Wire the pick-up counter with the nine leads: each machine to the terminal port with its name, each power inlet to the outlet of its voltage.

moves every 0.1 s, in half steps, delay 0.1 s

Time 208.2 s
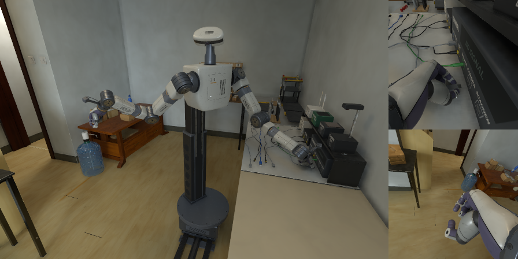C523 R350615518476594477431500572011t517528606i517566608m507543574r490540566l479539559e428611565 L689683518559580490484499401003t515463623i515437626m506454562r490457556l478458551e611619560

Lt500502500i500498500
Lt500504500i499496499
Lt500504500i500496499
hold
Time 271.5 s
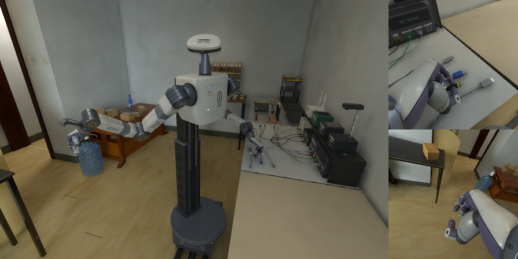C523 R350626464479594474422500563011t517528606i517566608m507543574r490540566l479539559e421623520 L605680541478588458411500546000t518465606i519445608m507456563r490458557l478459551e549619640

L511462514500492500500
L522442526502486502500
L532430534502480502500
L543438540503472504500
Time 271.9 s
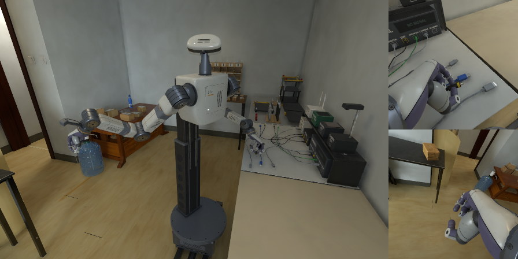C523 R350626464479594474422500563011t517528606i517566608m507543574r490540566l479539559e421623520 L607673544480588458409499541000t518465606i519445608m507455562r490458556l478458551e547617641

L551452541503466504500t502480488i504519486r500499499
L556460542503462504500t503477485i505521483
L558464543503460504500t503475482i506524480
L560468543503460504500t503478485i505522483
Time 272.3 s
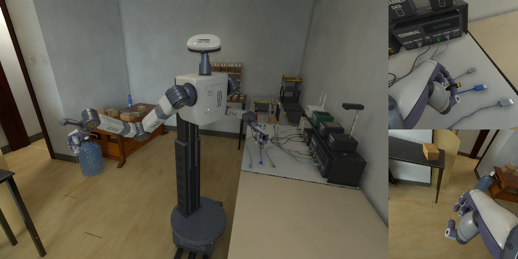C523 R350626464479594474422500563011t517528606i517566608m507543574r490540566l479539559e421623520 L617662552488589456402497520000t518465606i519444609m507455562r490457556l478458551e542617640

L560472543503460504500
L559478541501462504500t502482489i504518487m500500499e516532476
L561486540501462504500t502484491i504516489e523534475
L563492540503462504500e529536472
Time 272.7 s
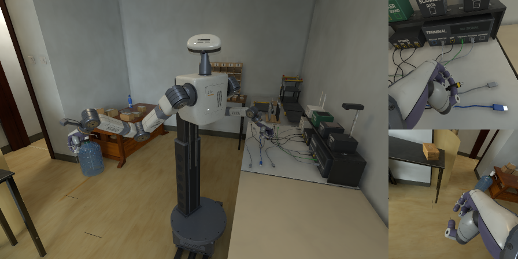C523 R350626464479594474422500563011t517528606i517566608m507543574r490540566l479539559e421623520 L630656561498589455401494492000t518465606i519444609m507455562r490457556l478458551e542623634

L563494540503460504500t502484490m500500501e532536469
L563494540501460504500
L565496540501462504500
L563496540501462504500
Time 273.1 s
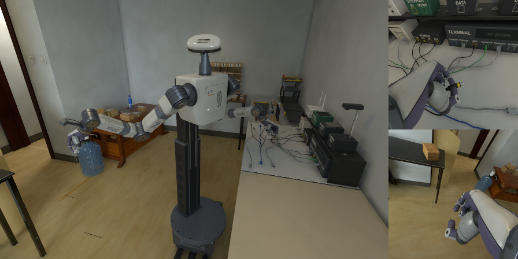C523 R350626464479594474422500563011t517528606i517566608m507543574r490540566l479539559e421623520 L645654571509589456408490462000t518465606i518444609m507455562r490457556l478458551e552632627

L563496540501462504500
L563496540499460504500
L564498542499462504500e558518474
L565504548499462504500t502482489i504518487e557514478
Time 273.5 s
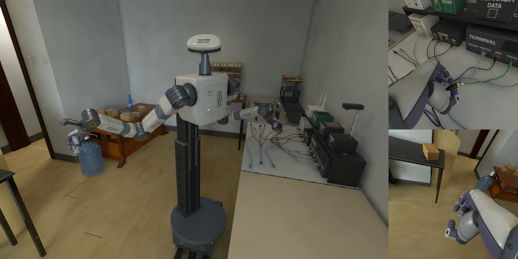C523 R350626464479594474422500563011t517528606i517566608m507543574r490540566l479539559e421623520 L656654578517590459420488441000t518465606i518444609m507455563r490457556l478458551e559636622

L569508555501462504500t502484491i504516489e555510479
L569514559498460502500e554508477
L570518561498462502500t502481488i505519486
L570518561498462502500t502478485i505522483
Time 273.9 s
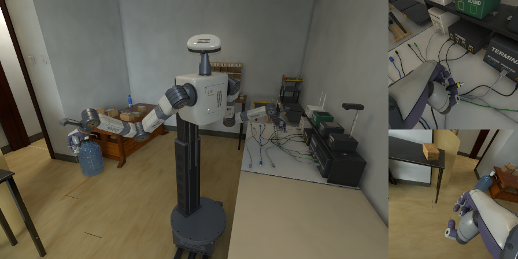C523 R350626464479594474422500563011t517528606i517566608m507543574r490540566l479539559e421623520 L672656591526590464442484420000t518465606i518444609m507455563r490457556l478458551e574639616

L570516563499462504500t503475482i506524480
L570516561498464502500t504472479i507526477
L569518557498468502500t505470475i508528473e562488485
L568520551498476500500t505469474i508529471e558482492
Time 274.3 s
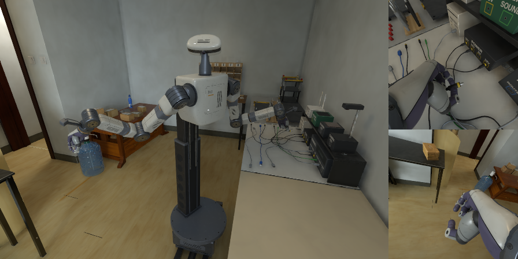C523 R350626464479594474422500563011t517528606i517566608m507543574r490540566l479539559e421623520 L685659602531590469462482409000t518464606i518444609m507455563r490457556l478458551e583639612

L567524548500486500500
L564542542t504471475
L560560535
L554574526
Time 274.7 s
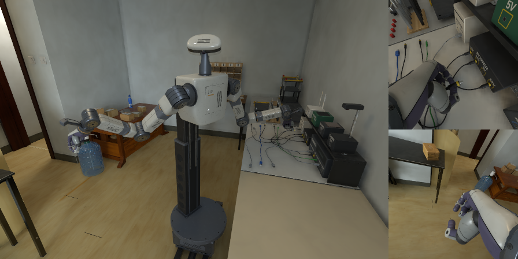C523 R350626464479594474422500563011t517528606i517566608m507543574r490540566l479539559e421623520 L699665612534590472473481406000t518462606i518443608m507455563r490457556l478458551e594635611

L550574516
L550562504
L552544493
L547524488
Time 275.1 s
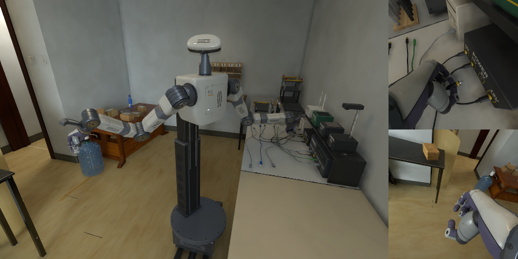C523 R350626464479594474422500563011t517528606i517566608m507543574r490540566l479539559e421623520 L711680616534590472473481406000t518462606i518442608m507455563r490457556l478458551e606631605

L538514486
L527504490
L515502495t503475481i507529476m500500499
L508500498t503479484i507526480m500499498r500499498l500499499
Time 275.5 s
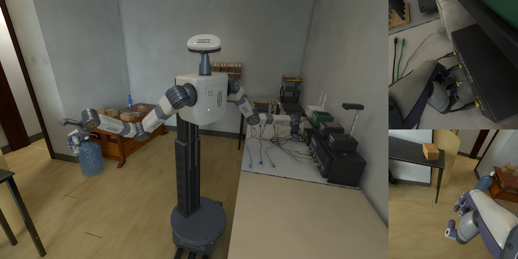C523 R350626464479594474422500563011t517528606i517566608m507543574r490540566l479539559e421623520 L718683614534590472473481406000t518462606i518442608m507455563r490457556l478458551e611629602

Lt502482488i505523484m500499497l500499498
Lt501486491i504520487m500499499
Lt501487491i504518488l500501500
Lt501486491m500501502r500500501
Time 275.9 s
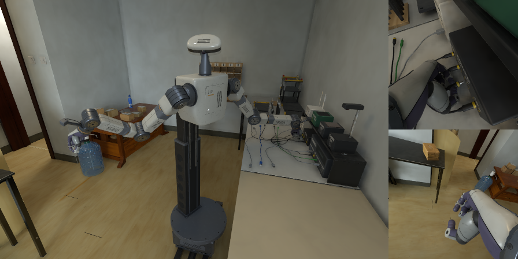C523 R350626464479594474422500563011t517528606i517566608m507543574r490540566l479539559e421623520 L719683614534590472473481406000t518463606i519444609m507454560r490456554l478457549e612628601

L502500498500504500500
L505500495500512500500
L507500494500514500500
L509500496
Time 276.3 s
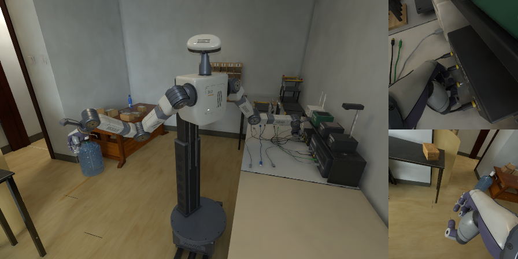C523 R350626464479594474422500563011t517528606i517566608m507543574r490540566l479539559e421623520 L719683613533590471470481407000t518465606i519445608m507455562r490456555l477458550e612628602

L509502496
L509500496i504516489r500500501l501500501
L509500496t502483490i504518488
Lt503480487i505520485
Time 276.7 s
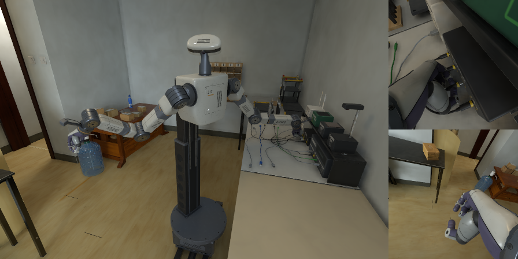C523 R350626464479594474422500563011t517528606i517566608m507543574r490540566l479539559e421623520 L721683613532590470467481408000t517465606i519445608m507455562r490456555l478458550e613627601

Lt504477484i506523481
L502502500t505473480i507526477
hold
hold
